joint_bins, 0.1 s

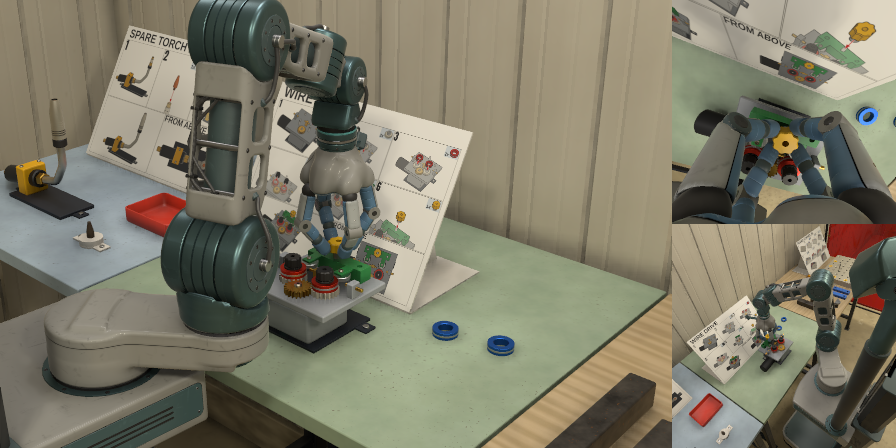R joints 50 -71 7 115 0 58 131, 474 -7 959, 0 0 -100, -34 -94 0, 26, tips 0 -20 156, 23 0 157, 0 24 157, -22 0 157. Torso joints 575. Base. Camera -474 -1022 1631, 62 66 -42, 73 -68 -1

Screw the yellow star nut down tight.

130 126 128 127 129 128 164 17 128 128 128 128 128 128 128 128 128 128 128 128 128 128 128 128
